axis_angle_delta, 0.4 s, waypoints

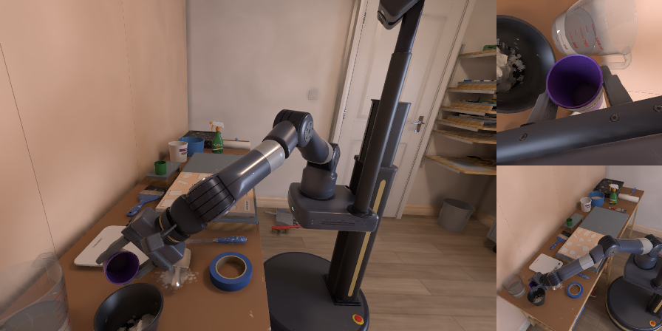R 630 552 136, 76 13 -63, 64 1 77, 54. Base. Camera 410 901 484, -4 -94 -34, -100 2 7

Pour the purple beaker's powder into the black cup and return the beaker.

position: 0.5 -3.4 1.0; rotation: 0.84 0.44 -0.31 23.0; gripper: 4.9
base: 0.0 0.0 0.0
